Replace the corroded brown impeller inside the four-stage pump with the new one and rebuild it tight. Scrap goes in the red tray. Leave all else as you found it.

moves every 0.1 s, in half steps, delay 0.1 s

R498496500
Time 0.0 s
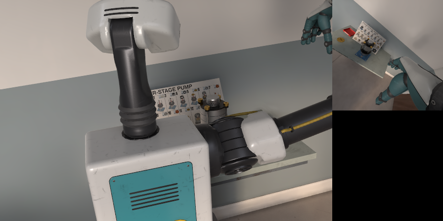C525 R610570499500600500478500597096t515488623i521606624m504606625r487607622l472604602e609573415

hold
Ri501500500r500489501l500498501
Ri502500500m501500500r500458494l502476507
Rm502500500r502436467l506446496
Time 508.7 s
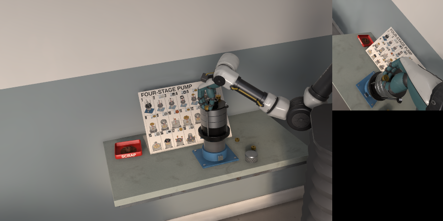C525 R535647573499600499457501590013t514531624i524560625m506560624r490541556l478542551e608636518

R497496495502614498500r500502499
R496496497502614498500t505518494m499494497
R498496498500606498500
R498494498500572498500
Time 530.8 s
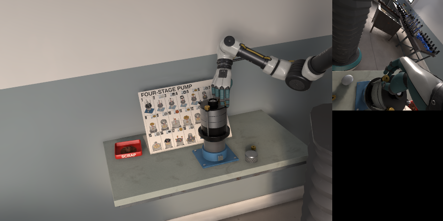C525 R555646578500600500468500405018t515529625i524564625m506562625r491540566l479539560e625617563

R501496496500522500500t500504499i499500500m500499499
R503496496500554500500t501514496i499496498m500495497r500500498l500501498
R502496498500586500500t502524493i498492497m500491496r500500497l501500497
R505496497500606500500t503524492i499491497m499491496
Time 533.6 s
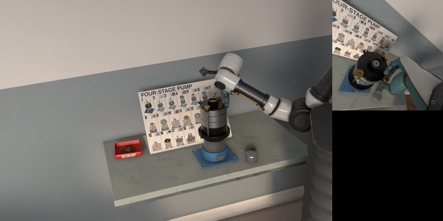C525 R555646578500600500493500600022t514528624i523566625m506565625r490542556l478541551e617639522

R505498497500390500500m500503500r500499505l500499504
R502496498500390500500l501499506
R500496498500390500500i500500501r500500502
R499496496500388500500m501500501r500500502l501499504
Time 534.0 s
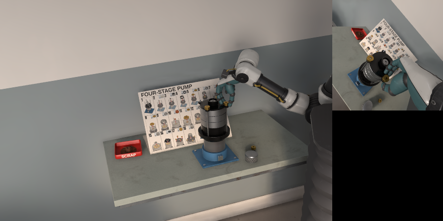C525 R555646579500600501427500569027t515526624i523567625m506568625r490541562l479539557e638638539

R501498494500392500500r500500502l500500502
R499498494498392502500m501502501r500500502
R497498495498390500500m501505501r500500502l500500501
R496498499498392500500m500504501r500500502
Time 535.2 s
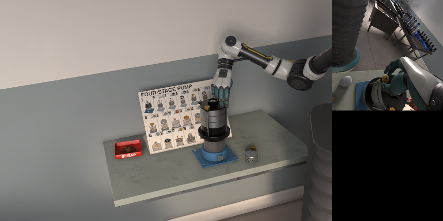C525 R555646578499600500467500406027t515526624i523568626m507568626r490540566l478539560e625617563

hold
hold
hold
hold
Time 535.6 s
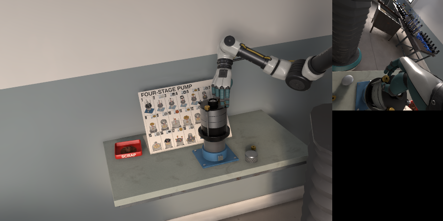C525 R555646578500600500467500405027t515526624i523568626m507568626r490540566l478539560e625617562

R498498498
hold
R500498498
hold
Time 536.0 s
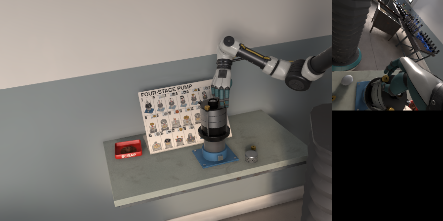C525 R555646578500600500467500405027t515526624i523568626m507568626r490540566l478539560e624617562

hold
Rt500504501i500494500m500494500
hold
Rt500505500i500493500m500494500
Rt500506500m500496500
R502496498500508500500t500505498i500498499m500498499
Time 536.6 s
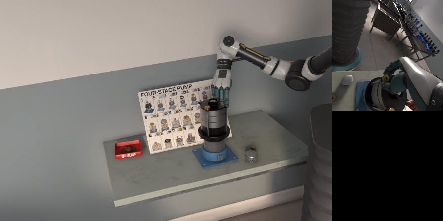C525 R555646578500600500467500406017t515529625i523561626m507561626r490540566l478539560e624617562

R500496498500522500500t501514495i499494497m499495497r500500498l501500498
R502498498500554500500t502522492i498489496m499491495r500500497
R503496496502586500500t503524491i498488495m499490495l501500497
R503496496502606502500i498488496r500500497l501500497
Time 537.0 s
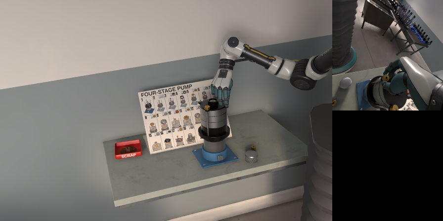C525 R555646579501600500439501421013t514532624i523561625m506560624r490540563l479539558e636617565

R501496496500610502500t504523491i498487495r500500497
R501496496500608502500l500500498
R499496494500606502500m500491496r500500497l500500498
R499496494502606500500
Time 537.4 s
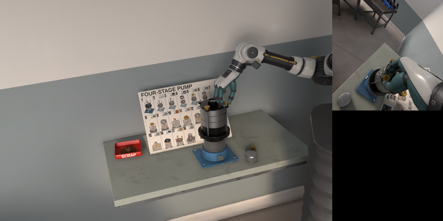C525 R555646579500600500402500481012t513533623i524560625m506560624r490540560l479539555e653617566

R497496495502608500500t506523492r500501497l500501498
R496494497502610500500
R496494497502612500500
R498496498500614500500m500490496r500501498l500501498
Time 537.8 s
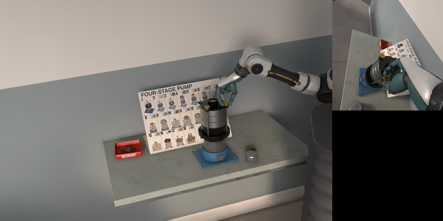C525 R555646578500600500414500552012t513532624i524560625m506560624r490541558l479540553e645634547

R498496498500612500500
R498496498500610498500
R498496498501612496500t506522492m500491496r499502499l500501499
R498496498501610496500
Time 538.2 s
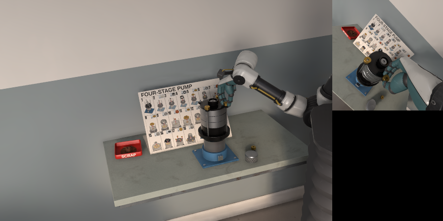C525 R555646578499600499472500596012t513532624i524560625m506560625r490542556l478541551e624640525

R498494498500606498500t506521492i498489496
R498494498502574498500
R498494498502536498500
hold
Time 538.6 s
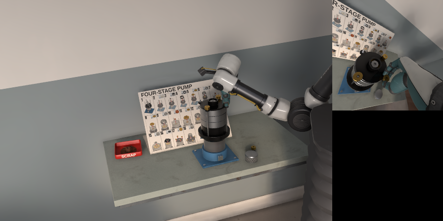C525 R555646578500600500522500598012t514532624i524559625m506560625r490543555l478542551e612637520

hold
Rt505517494i498492497m499493497
Rt502507498i499497499m500497499
R498496498500496500500t500499500i500501500m500501500
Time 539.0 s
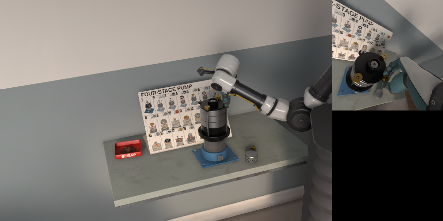C525 R555646578500600501523500597013t514532624i524559625m506560625r490543555l478542551e611637520

R498496498498484500500t500497500i500503500m501503500
R498496498498450498500t500496500i500505500m500505500
R500496498500416498500t501495500i500507500m500506500r500499502l500499501
R503498496500396500500t501496500r500498506l501498505
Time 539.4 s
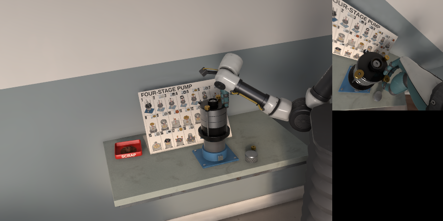C525 R555646578500600500493500600022t513527624i524564625m506565625r490543556l478542551e617639522

R505496497500390500500t501498500r500498505l501498504
R503496496500388500500t501500500r500498507l501498506
R501496496500388500500
R499498496500388500500r500499505l500500504
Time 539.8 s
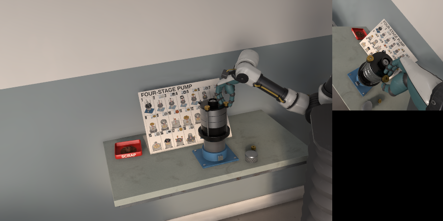C525 R555646579500600501427500569027t514525624i524568625m506568625r490540563l478539557e638638539

R501498496500388500500r500500502l501500502
R499498494498390502500m501503501
R497498495496390499500m501506502
R494498499496392499500m501505502
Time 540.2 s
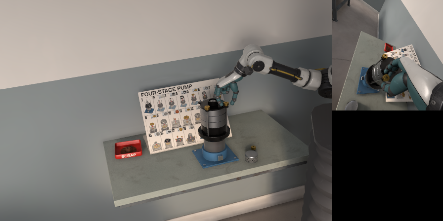C525 R556646578501600501400501501027t515526624i524568625m506567625r490540566l479539559e654621562

R496496501498394500500m500502501
R498496502500392500500
R500496500498390500500m500499499
R498496498498388500500
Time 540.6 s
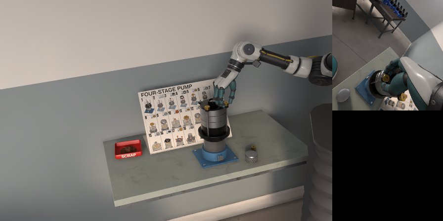C525 R555646579501600501425501434028t515526624i524568625m507569626r490540566l479539559e642617566

R499496496498392500500m500499500
R499496494500426500500
R501496496500466500500
hold
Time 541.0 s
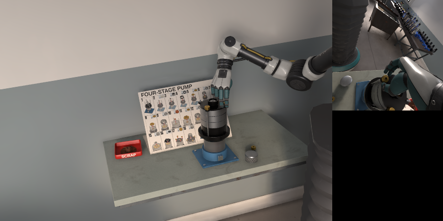C525 R555646578500600500467500406027t515526624i524568625m507568626r490540566l479539559e625617563

hold
hold
hold
R499498496500498500500t500504501i500497501m500495500
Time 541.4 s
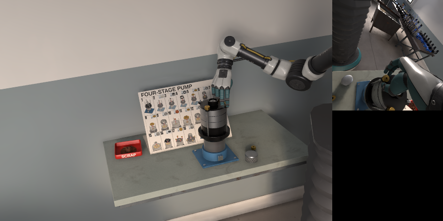C525 R555646578500600500467500406027t515526624i524568625m507568626r490540566l479539559e625617563

Rm500494500
Rt500504500i500496500
R502496498500502500500t500506500i499494500m500495500
R502496498500510500500t501505499i499497499m500498499
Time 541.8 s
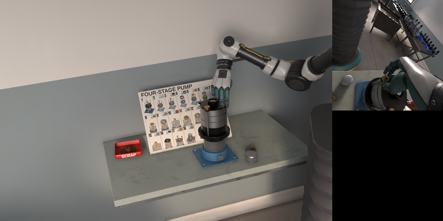C525 R555646578500600500468500405018t515529625i524563626m507562626r490540566l479539559e625617562

R502496498500522500500t501512496i499495498m499495497r500500498l500501499
R501496496502554500500t502520492i499491496m499492495r500500497l500500497
R503496496502586500500t503524490i498489496m499491495
R503496496500604500500i498488496r500500497l501500497
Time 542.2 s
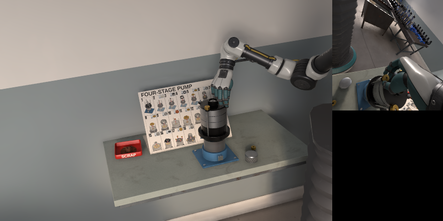C525 R555647579500600501439501421012t514533623i524562625m506559623r490540563l479539557e636617565

R501494496500610502500m500492497r500500497
R499494496500608502500t504522492l501501498
R499494494500606502500r500500497l500501498
R497496495500608500500l500500498
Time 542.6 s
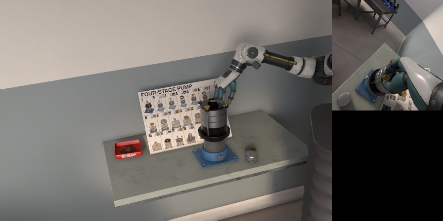C525 R555646579500600500402500481012t513533623i524561625m506560624r490540560l479540554e653617566

R497496495502608500500
R497494495502610500500t506523491r500501498l500501498
R498494498502612500500
R496496497500612500500
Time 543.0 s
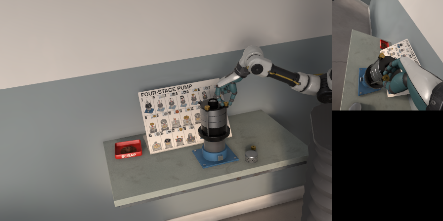C525 R555646578499600500414499551012t513533624i524561625m506559624r490541558l478541552e646634547

R496496497500612498500r500501499l500501499
R496496497500612498500
R496496497500612498500
R496494497500610498500t506523491r500501499
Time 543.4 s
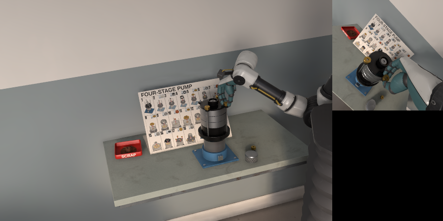C525 R555647578499600500472500596012t513533624i524561625m506559624r490541557l478542551e624640525

R496494497501606496500
R496494497501574496500
R498494498500536498500
R498494498
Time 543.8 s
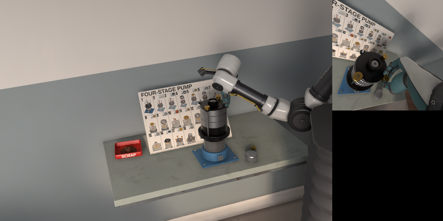C525 R555647578500600500522500598012t513533624i524561625m506559624r490542556l478542551e612637520

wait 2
Rt504513496i499494498m500495498
Rt500501500i500499500m500499500
R498494498500496498500t500498500i500502500m500502500
R498496498500484498500t500496500i500504500m500504500
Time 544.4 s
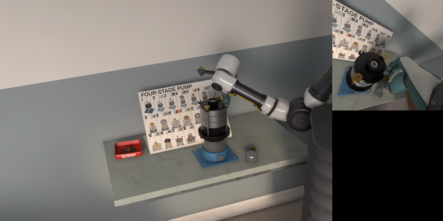C525 R555646578499600501522500597015t512531624i524562625m506560625r490542556l478542551e612637520

R498496498498450498500t501495500i500506500m500507500r500499502l500499501
R500498498498416500500t502495500m500507500r500499504l500498504
R503498496500394500500t502497500l501497504
R503496496500388500500m500502500r500499507l501499505
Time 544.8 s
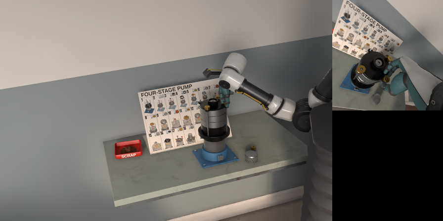C525 R555647579500600500475500597027t514526624i524567625m506567624r490541559l478540554e622640524

R503496496500388500500m500500501r500499505
R501496496500390500500r500499504l500500503
R501498496500388500500r500500502
R499498496500388500500l500500502
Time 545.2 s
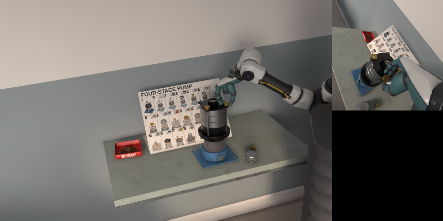C525 R555646579500600501416500554026t514525624i524568625m506565625r490540565l478539558e644635545

R499498494498388500500m501503501r500500501
R497498495498388500500m501506501
R496498499498392500500m501506501
R496498501498394500500m500502500
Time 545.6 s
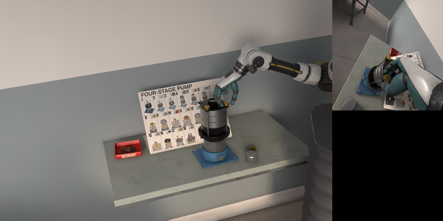C525 R555646578500600501402501482027t514525624i524568625m506568625r490540566l478539559e653618565

R496498499498394500500
R498496498498390500500m500499500
R498496498498388500500
R498496498498392500500m500499500
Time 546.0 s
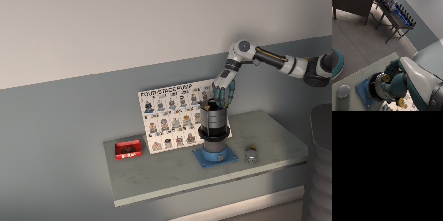C525 R555646579500600501438501422028t514525624i524568625m507569625r490540566l478539559e636617565

R499496496498424500500
hold
hold
hold
